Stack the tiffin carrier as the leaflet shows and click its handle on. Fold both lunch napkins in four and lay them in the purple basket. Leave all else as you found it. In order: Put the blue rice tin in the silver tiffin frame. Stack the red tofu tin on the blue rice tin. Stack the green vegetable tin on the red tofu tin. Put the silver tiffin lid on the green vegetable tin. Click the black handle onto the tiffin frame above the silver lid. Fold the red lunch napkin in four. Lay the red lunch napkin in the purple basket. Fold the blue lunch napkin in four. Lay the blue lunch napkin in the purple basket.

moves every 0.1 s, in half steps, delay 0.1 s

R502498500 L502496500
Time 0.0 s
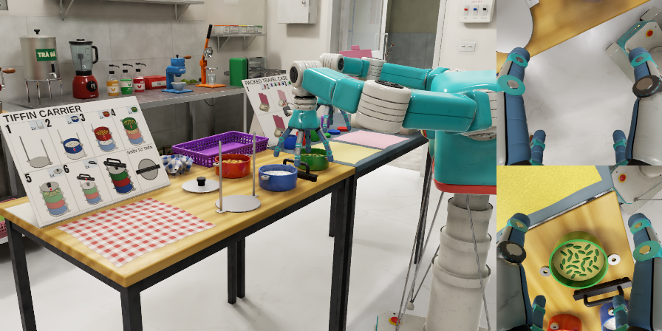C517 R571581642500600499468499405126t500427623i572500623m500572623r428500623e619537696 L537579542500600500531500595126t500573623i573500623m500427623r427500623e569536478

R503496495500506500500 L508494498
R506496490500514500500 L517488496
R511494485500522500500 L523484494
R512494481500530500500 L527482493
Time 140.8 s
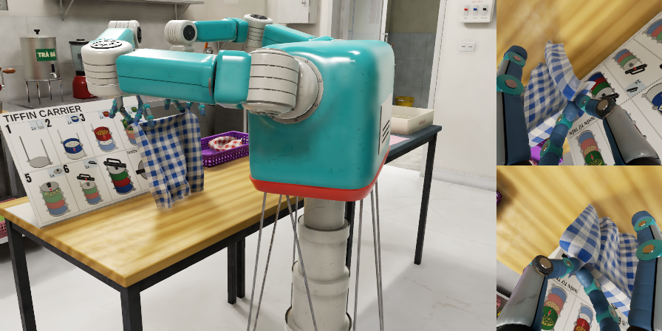C517 R453554575500600500436500423000t500491621i575500622m500504619r425500622e507501626 L424554540500600500438500421000t500503624i575500622m500491624r415500618e435517471

R475446482 L475446482500504502500
R487470489 L486474487
R497490497
hold
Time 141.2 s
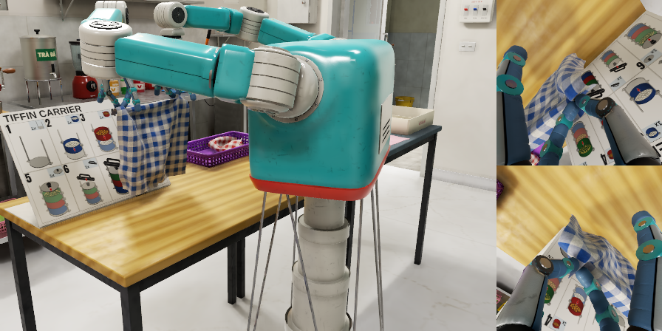C517 R448544572500600500436500423000t500491621i575500622m500504619r425500622e503496619 L419545537500600500436500423000t500503624i575500622m500491624r415500618e435509468

L502496500
hold
hold
hold
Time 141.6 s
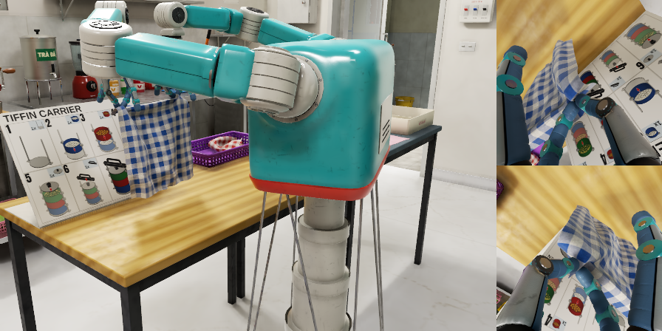C517 R448545572500600500436500423000t500491621i575500622m500504619r425500622e503496619 L419544537500600500436500423000t500503624i575500622m500491624r415500618e435509468

hold
hold
hold
hold
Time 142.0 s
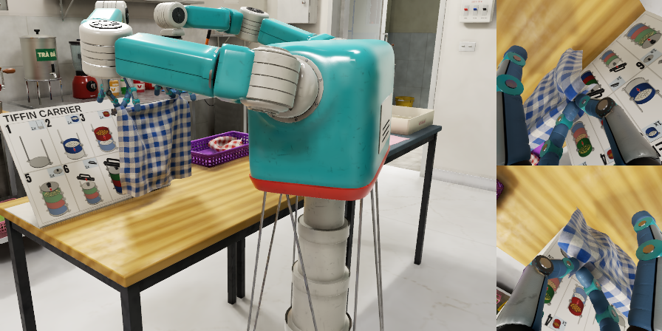C517 R448545572500600500436500423000t500491621i575500622m500504619r425500622e503496619 L419545537500600500436500423000t500503624i575500622m500491624r415500618e435509468

hold
hold
hold
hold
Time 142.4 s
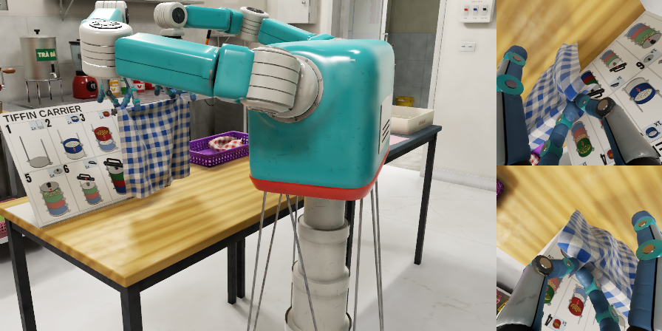C517 R448545572500600500436500423000t500491621i575500622m500504619r425500622e503496619 L419545537500600500436500423000t500503624i575500622m500491624r415500618e435509468

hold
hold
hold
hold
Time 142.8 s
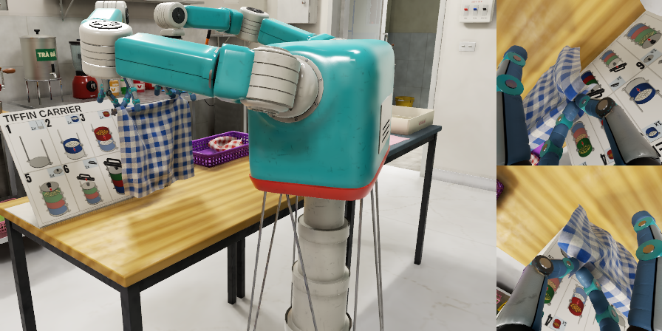C517 R448545572500600500436500423000t500491621i575500622m500504619r425500622e503496619 L419545537500600500436500423000t500503624i575500622m500491624r415500618e435509468

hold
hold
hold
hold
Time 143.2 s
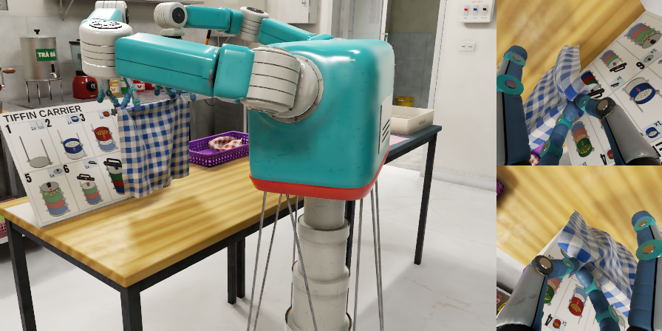C517 R448545572500600500436500423000t500491621i575500622m500504619r425500622e503496619 L419545537500600500436500423000t500503624i575500622m500491624r415500618e435509468

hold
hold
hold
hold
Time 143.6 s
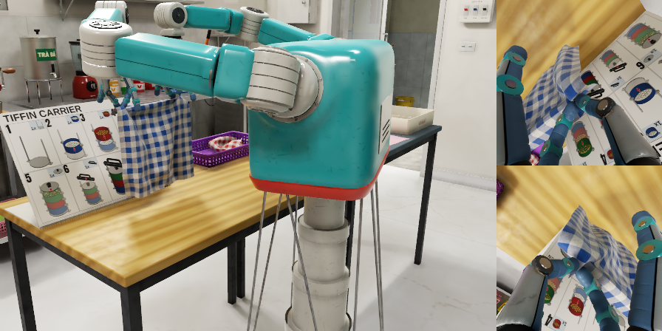C517 R448545572500600500436500423000t500491621i575500622m500504619r425500622e503496619 L419545537500600500436500423000t500503624i575500622m500491624r415500618e435509468

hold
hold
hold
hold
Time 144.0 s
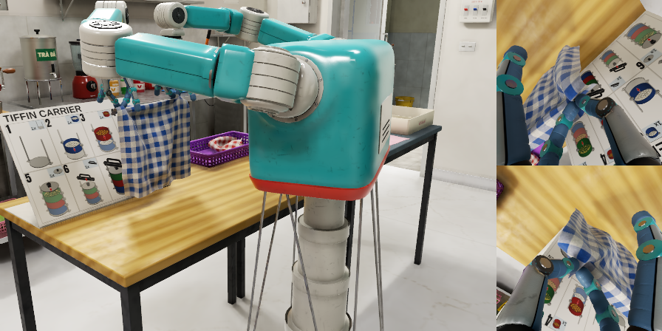C517 R448545572500600500436500423000t500491621i575500622m500504619r425500622e503496619 L419545537500600500436500423000t500503624i575500622m500491624r415500618e435509468

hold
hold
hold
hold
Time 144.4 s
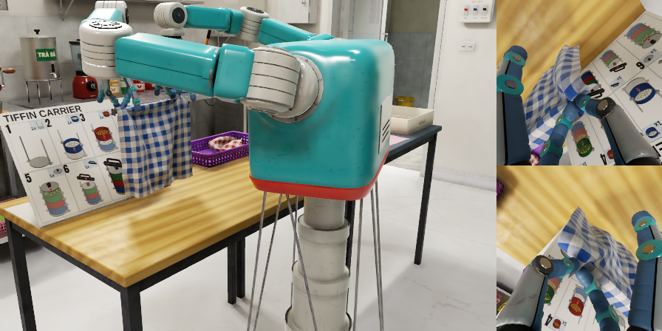C517 R448545572500600500436500423000t500491621i575500622m500504619r425500622e503496619 L419545537500600500436500423000t500503624i575500622m500491624r415500618e435509468

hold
R512520491 L514522490
R526546479 L528546479
R539560468 L539558466
R550560459 L550558459
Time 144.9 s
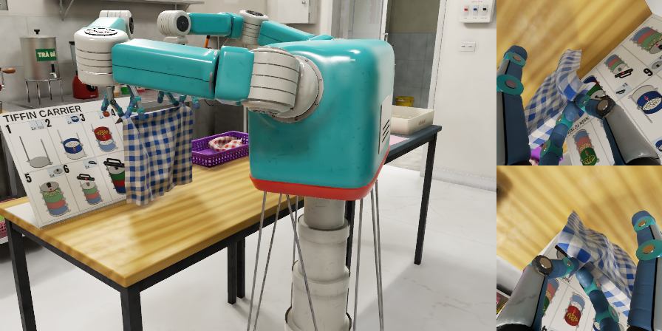C517 R452552569500600500436500423000t500491621i575500622m500504619r425500622e503499620 L422552534500600500436500423000t500503624i575500622m500491624r415500618e434512465

R556560453 L558558453
R560560452e493518498 L560558450
R560562452 L560560452
R558562453 L560562452
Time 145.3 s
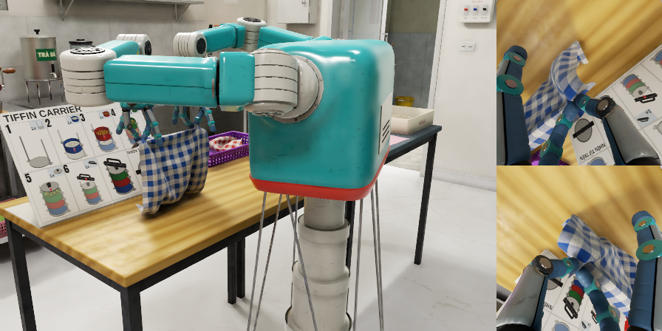C517 R464565559500600500436500423000t500491621i575500622m500504619r425500622e502504621 L434565524499600500436499423000t500503624i575500622m500491624r415500618e432520453

R558564451 L560564450500500498500
R558564451500498502500 L560564452
R558564453 L560562452
R559566455500500500500 L558562453
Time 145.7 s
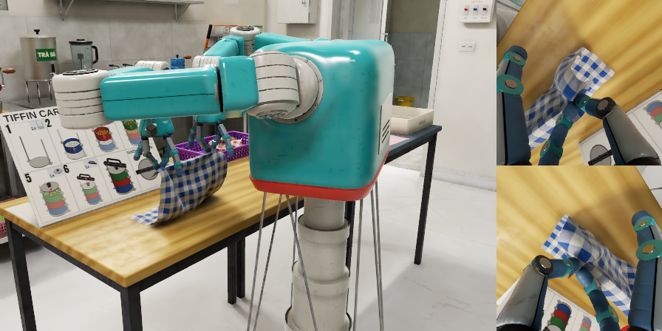C517 R476580549499600500437500423000t500491621i575500622m500504619r425500622e498510617 L447580513500600500437500423000t500503624i575500622m500491624r415500618e432528444

R556564453 L556562453
R553560456 L555560456
R545550464 L547550464
R535538473 L535536473
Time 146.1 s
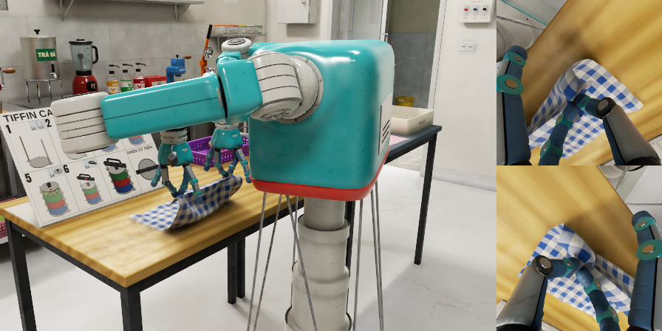C517 R488594539500600500437500423000t500491621i575500622m500504619r425500622e493520610 L459594504500600500436499423000t500503624i575500622m500491624r415500618e433537437

R519518485 L519518485
R507504494
hold
hold
L500498500502500500500
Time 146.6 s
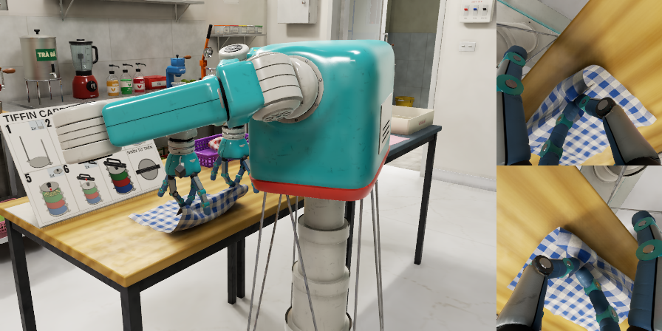C517 R491598537500600500436500423000t500491621i575500622m500504619r425500622e491524606 L462598501500600499436499423000t500503624i575500622m500491624r415500618e434541435

R499496502 L500496502
R487488515500496500500 L494490510500496500500
R472482530500490500500 L484482520500490500500
R461482541500488500500e516474531 L474482529500488500500
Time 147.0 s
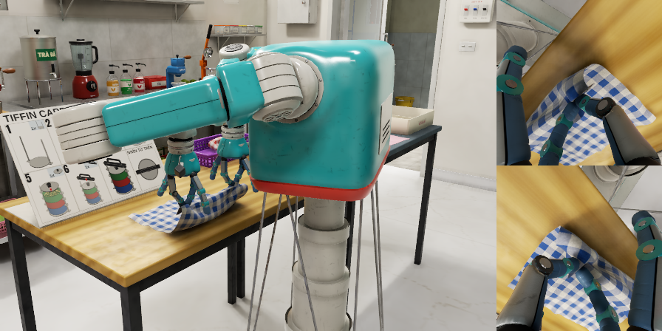C517 R490597538500600500437500422000t500491621i575500622m500504619r425500622e492523607 L461597502500600500437500422000t500503624i575500622m500491624r415500618e434541435

R455486542500490500500 L467486533500490500500
R448494542 L456494538
R445502543500498500500 L446504540
R443514543 L442516541e499498529
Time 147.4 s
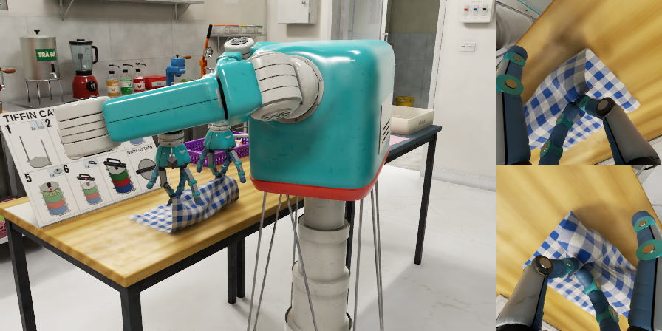C517 R480595547500600500443500418000t500491621i575500622m500504619r425500622e495519614 L454595509500600500443500418000t500503624i575500622m500491624r415500618e433539440

R442522541 L442524541
R448530538 L446530538500500502500
R451536535 L451536535
R458540531 L458540529
